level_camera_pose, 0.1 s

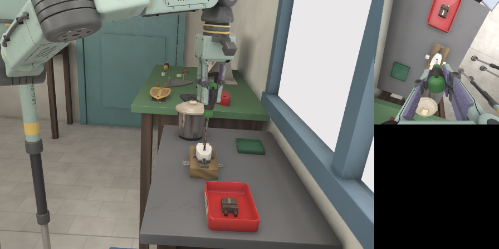R 73 209 790, 0 100 0, -93 0 -37, 28. Base. Camera 1123, 2 35 94, 100 -6 0
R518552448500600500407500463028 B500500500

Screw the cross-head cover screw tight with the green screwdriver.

R518552447500600500401500512018
